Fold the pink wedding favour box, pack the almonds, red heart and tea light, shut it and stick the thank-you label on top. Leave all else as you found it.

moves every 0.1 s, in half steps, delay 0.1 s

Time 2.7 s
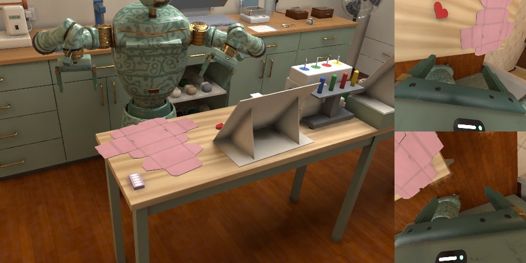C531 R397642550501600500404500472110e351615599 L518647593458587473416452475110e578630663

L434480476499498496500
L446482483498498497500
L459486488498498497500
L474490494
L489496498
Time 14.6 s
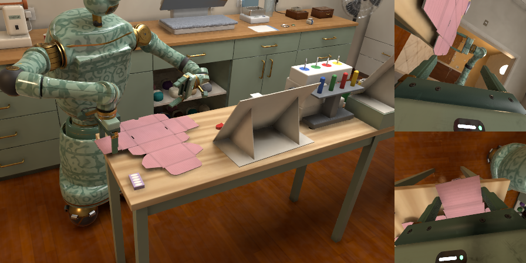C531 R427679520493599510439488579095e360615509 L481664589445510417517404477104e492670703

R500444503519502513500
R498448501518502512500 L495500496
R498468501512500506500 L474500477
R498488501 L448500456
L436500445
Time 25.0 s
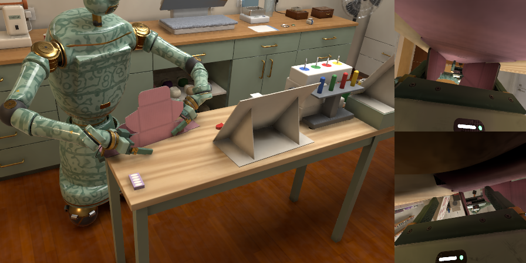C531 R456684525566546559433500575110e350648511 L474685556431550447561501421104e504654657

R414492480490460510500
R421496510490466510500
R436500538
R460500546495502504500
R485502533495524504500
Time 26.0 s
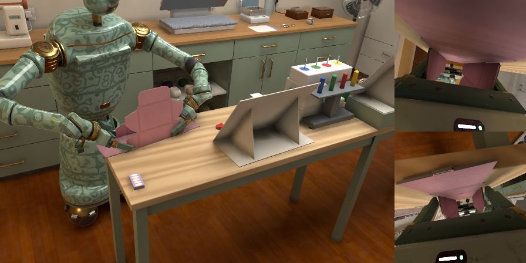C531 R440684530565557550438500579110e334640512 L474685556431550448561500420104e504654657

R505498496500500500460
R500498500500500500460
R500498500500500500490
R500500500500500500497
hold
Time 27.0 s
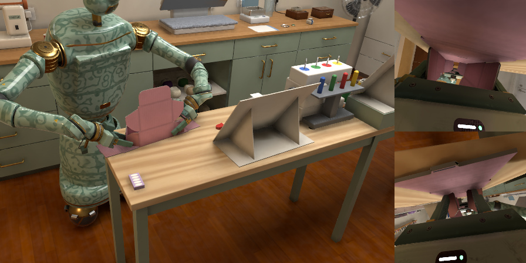C531 R444683532568552552440500580054e336642512 L475685556431550448560501420104e504654657

R539494534511498485500
R540494535507498490505e530516498
R538494532504500495500
R530494528502500499519
R515496514
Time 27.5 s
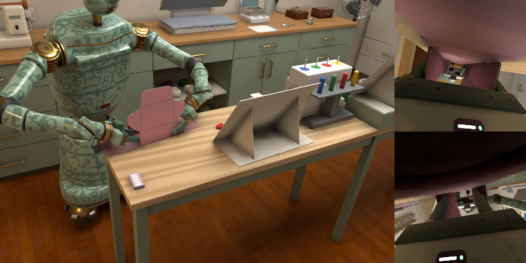C531 R454682539572543554440500580066e342647512 L475685556431550447561501421104e505654658

hold
hold
hold
hold
hold
R503500508
hold
hold
hold
hold
hold
hold
hold
hold
hold
hold
hold
hold
hold
hold
hold
hold
hold
hold
hold
hold
R503500508500496500500
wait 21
R486496495
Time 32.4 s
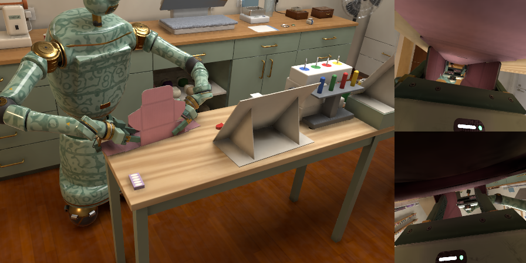C531 R454682539573542554440500580067e342647512 L475685556431550447561501421104e505654658

R455490471500500503500
R426480452495504506490
R417468449493510510490
R424466456481500511460
R433476465466480507460
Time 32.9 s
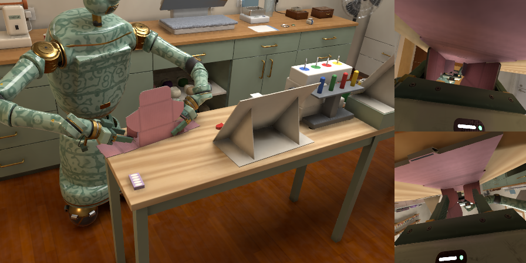C531 R439677530572548549443501582056e328639513 L474685556431550448560500420104e504654657

R439486470455466506460 L498498501498500501500
R443490472449460505460 L500492500495500506500
R443490472446458504500 L501486502491500509500
R443490472446456504470 L501482504491500509500
R443500465450456502500 L500484503493500507500
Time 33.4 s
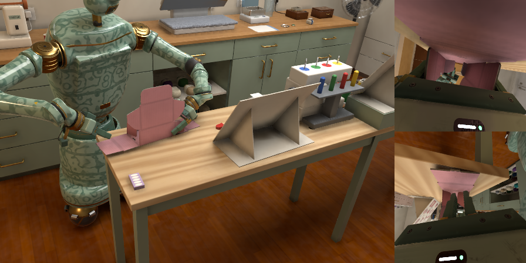C531 R424674522556571543421529555014e322632515 L475683556429545446561500420104e504656658

R443520452456456500500
R454528454467464499500
R475516476 L500498500
hold
hold
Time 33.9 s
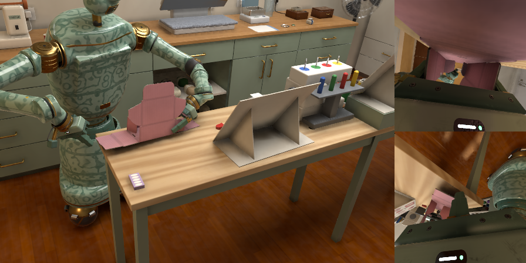C531 R414677513546582535411541521000e320630516 L475682556428542445561500420104e504656659

R501498502500500500500
R508512501496494498500
R524534502492486496500
R537542503490482493500
R546528502491482491500e543512484
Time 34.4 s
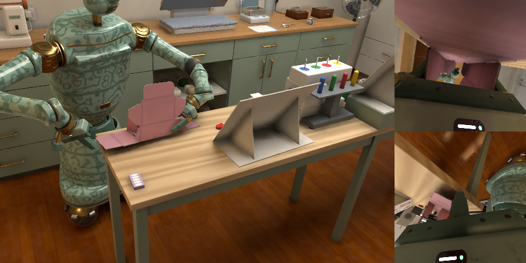C531 R418683513545582535411544512000e324633514 L475682556428542445561500420104e504656659

R539500499491482491500 L498502501502500499500
R529470492489480491500 L498508501504500495500
R521454488485478493500 L496512501506500491500
R523446491484476494500 L493514500506502491500
R529446499474476499500 L497512500505502494500
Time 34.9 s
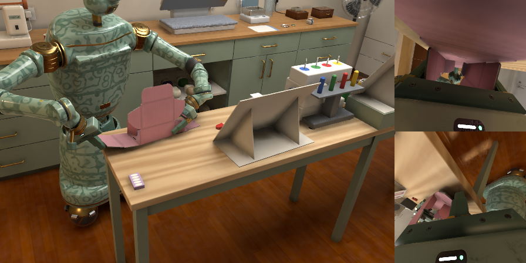C531 R426676511543583535414550490000e332631511 L475684556431548446562500421104e504655658

R534444510461478501500
R537452518454482501500
R533466518460486502500
R527476517465488503500 L497502502500502497510
R524478517467490502500 L496502501
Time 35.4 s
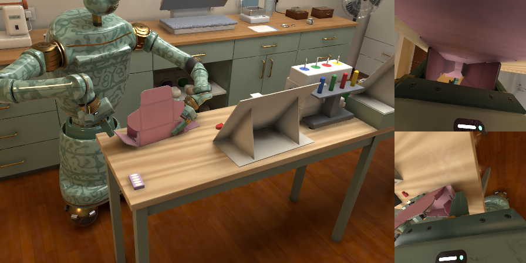C531 R434666514539591513417541463000e340627509 L475685556431549447561500421104e504655658

R526480518467490499500 L497502500
R525484521469488498500
R527488520472488495510
R528488522474488494507
R529494523471494491510
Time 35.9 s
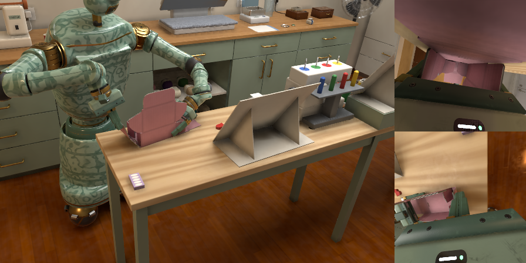C531 R441662520541591489423528443004e349622508 L474685556431550448561500421110e504655657

R531504527468504483500
R530512528469508478514
R526518526472508478500
R522516521476508480512
R522516524481506484500
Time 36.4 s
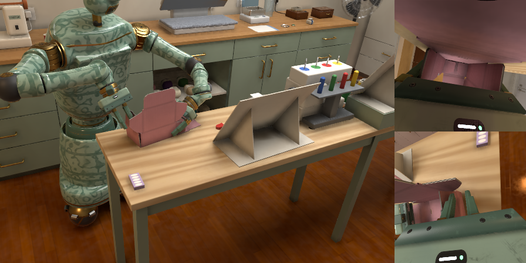C531 R448664525553578466424525440035e355623508 L474685556431550447561500421110e504655657

R521518522487504489505e537496503
R516522518494502495500e532480504
R509524513494500499500e528468505
R507528510495498504500e529462506
R504524505495500506500e526466506
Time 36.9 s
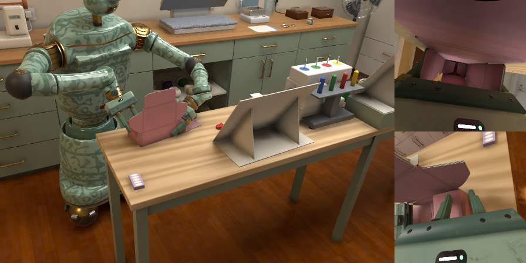C531 R453670530557570457424525440040e366618509 L474685556431550448561500420110e504655657

R500514503e519482506
hold
hold
hold
hold
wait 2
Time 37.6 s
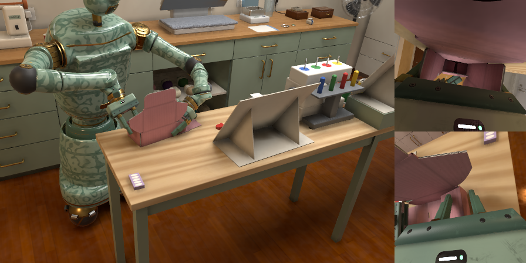C531 R453672530556570456424523440041e368616510 L474685556431550447561500420110e504655657

hold
R499514496495500511496
R503528493488500518500e540484511
R504538492485500521500e549484514
R505536494485500521496
R504532495488500518500
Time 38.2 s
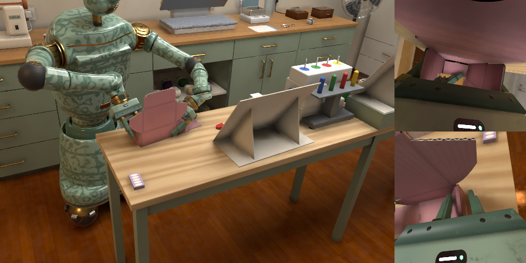C531 R454678530547572450422508438033e377613512 L474685556431550447561500421110e504655657

R500532497491502514496e541492515
R499532498494502509500e532490514
R496526498e519492509
R496518498e508498504 L500500500
hold
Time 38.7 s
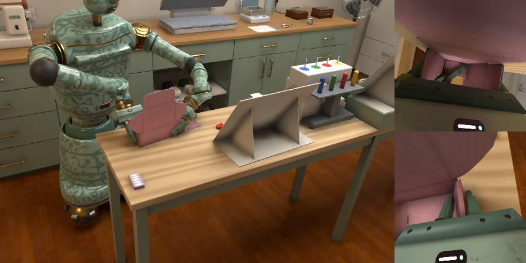C531 R454683530543573447422501438030e383611515 L474685556431550447561500421110e504655657

hold
hold
R496502495
R496494495
R491492491
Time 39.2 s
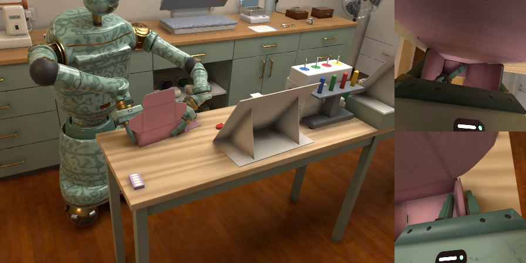C531 R454683530542574448422500438030e383611515 L474685556431550447561500421110e504655657

R486492488496500498482
R487496489
R493498493
hold
hold
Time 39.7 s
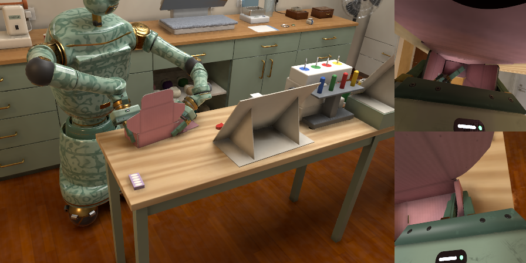C531 R452682528543573447422501438014e380610514 L474685556431550447561500421110e504655657

R499500498498500501493
R499500498498500501493
R500500500500500500495 L500498500
hold
R499502498
R499512498497500500500
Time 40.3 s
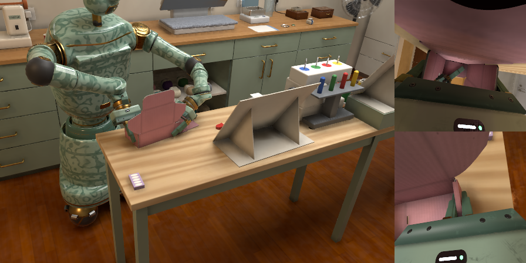C531 R452682528542574447421501438009e380610514 L474685556431550447561500421110e504655657

R497522500e512504503
R497524500
R497522500
hold
hold
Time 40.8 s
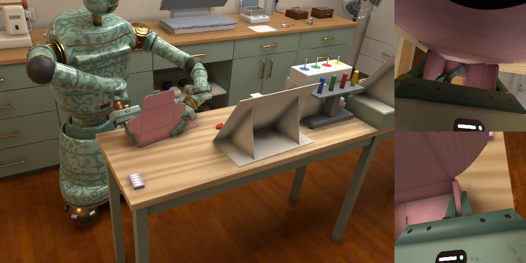C531 R452683528542574447422500438009e381609514 L474685556431550447561500421110e504655657

hold
R497520500498500501508
hold
hold
hold
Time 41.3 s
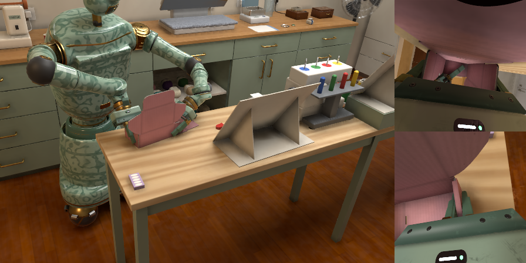C531 R452683528541575448422500438010e381610514 L474685556431550447561500421110e504655657

R499514498
hold
hold
hold
hold
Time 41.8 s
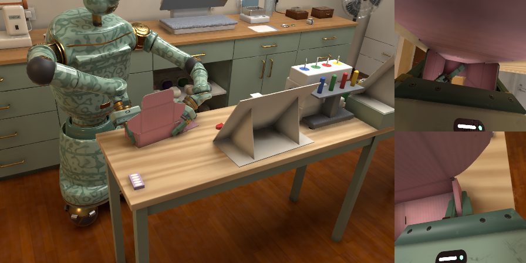C531 R452684528541575448422500438010e381610514 L474685556431550447561500421110e504655657

R499514496495500496510
hold
hold
hold
L521500515503500498500
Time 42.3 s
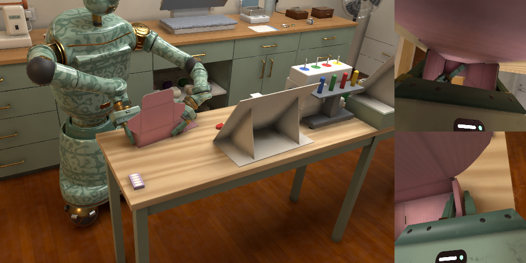C531 R452684528541575448422500438020e381610514 L474685556431550447561500421110e504655657

L556498543509500489500
R500508497 L563496550511500487500
R500500497 L537496530
R499496496495500496480 L511500509502500499460
L503498500499500498460
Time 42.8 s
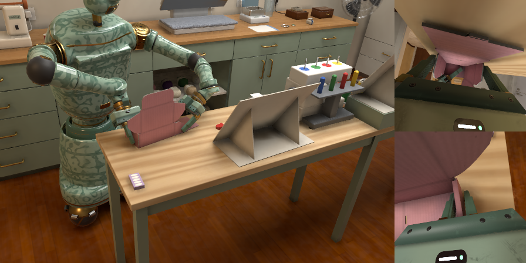C531 R452683528541575448422500438016e381610514 L484685564435557450561500421096e507651663

R500498497 L500498500500500500490
L498500501500500500493
hold
hold
L500500500
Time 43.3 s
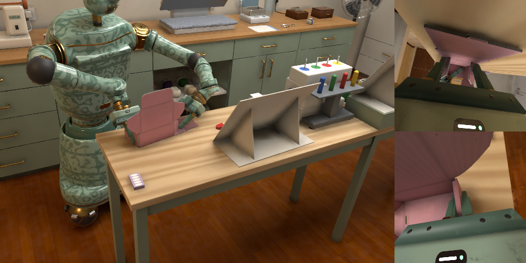C531 R452683528542574447422500438009e381609514 L484684564435557450561500421064e507651663

hold
L494500495500500503500
L483498487495500506500
L473498480491500511490
L465496476491500514490
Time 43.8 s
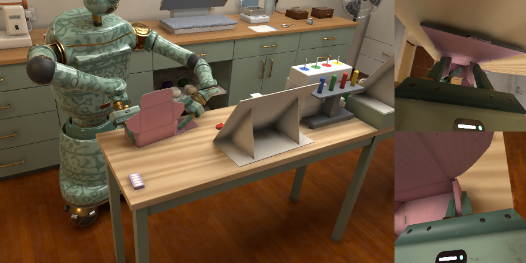C531 R452683528542574447421500438009e381609515 L482684562433553448561500421056e506653662

L461494474489500515490
L460492472489500513500
L459492470491500509512
L462494471
L469496478498500501520
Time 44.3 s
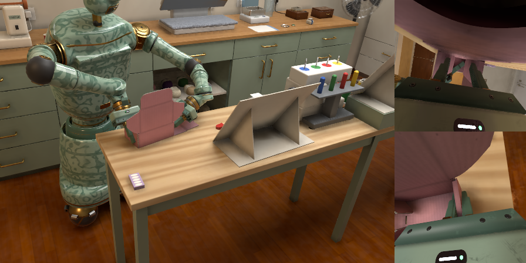C531 R452683528542574447422500438009e381609514 L473683555429543445561500421058e503657658

hold
L493498497
hold
L515496514
L545490539502498499500
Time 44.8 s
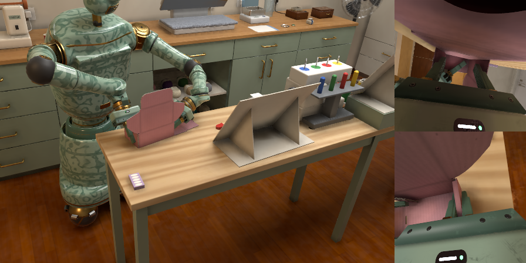C531 R452683528542574447422500438009e381609514 L472682554429543445561500421066e503657657

L567478558504494495490
L570466566507490490460
L560466563505498479460
L550478555499518464473
R500502500500502497500 L542488548493534453500
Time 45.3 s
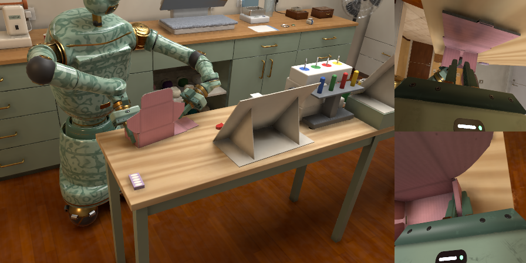C531 R452683528542573447422500438009e381609514 L487676568436552444563495423002e508651670

R499500498504502492500 L541490547491542450500
R497500500506500488500 L541490547491542450500
R499500498508500487500e481500494 L539490548490542448500
R499500498508500487500e487486499 L547502545489542451500
R499500498508500487500e488484501 L561522540488544457500
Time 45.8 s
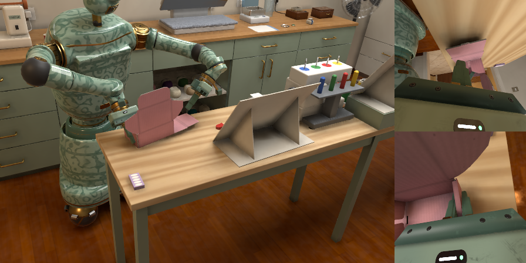C531 R452683528548573451422511439009e377609513 L500674582449577461517465408000e511641674

R499500498506500491500e490488500 L555528529491534470500
L528516515495518486500
hold
hold
hold
L502522482495512496500
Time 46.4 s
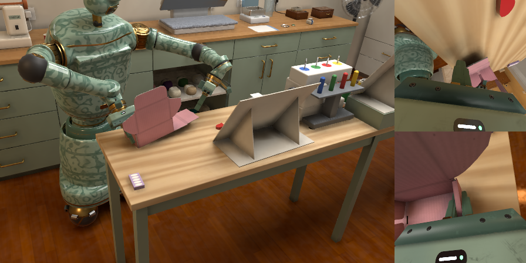C531 R452683528551573454422515439009e375607513 L507678586454582465497460409000e511642674

L501542464490524493500
L494540455490524493500
L491516457490520493500
R500500503496500501500 L495486466489520491500
R499500506494502505500 L503462473489522491500
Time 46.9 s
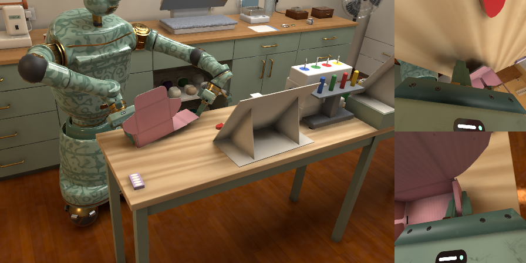C531 R452683528550573453422515439009e376607513 L506684577453582467479453414000e509645663

R500500510493504507500 L504450478491522487500
R503500510493502507500 L497446475492522481500
R503500510493500507500 L485446472489522468500
R503500510493500507500 L473448470490520458500
R501500512493502507500 L471460474490516458500
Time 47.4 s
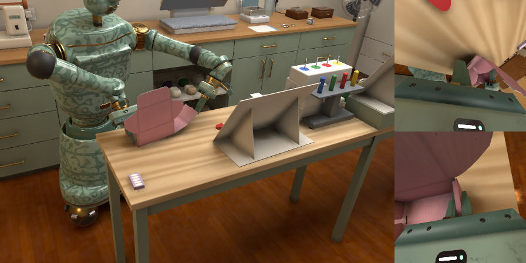C531 R452683529543574448419506441009e383604517 L505672570463587469452453426000e509638656

R501500512492500506500 L475472479491512464500
R503498508494500505500 L477480482491510467500
L476480480492510469500
L473484480489510471500
R500500500499500498500 L470486479488512474510
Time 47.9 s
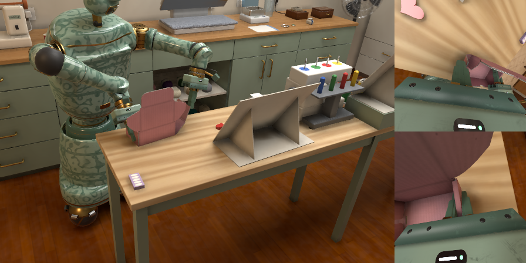C531 R452683531539573445419500442009e387603519 L499665564488593464431466436000e509635654

L472490481487512475507
L472492478485510476505
L469502478480502475500
L466512477472494475513
L467514482469490478500
